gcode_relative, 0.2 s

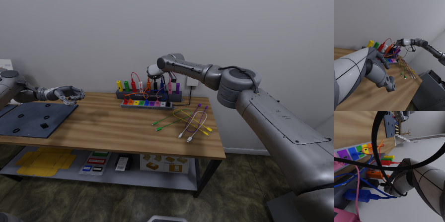R 874 146 175, 70 14 -70, -16 99 3, 1, tips 16 37 134, 18 60 136, 7 49 68, -11 47 60. L 593 485 182, -33 -88 -34, -94 35 1, 14, tips 16 -29 122, 18 -72 123, 7 -47 80, -11 -44 71. Base. Head 4 42. Camera 140 10 557, 74 5 -68, 7 -100 0

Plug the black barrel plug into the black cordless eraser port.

T1 G91 G1 X0.0 Y-0.4 Z-3.0 A0.2 B0.0 C0.1 S0.0
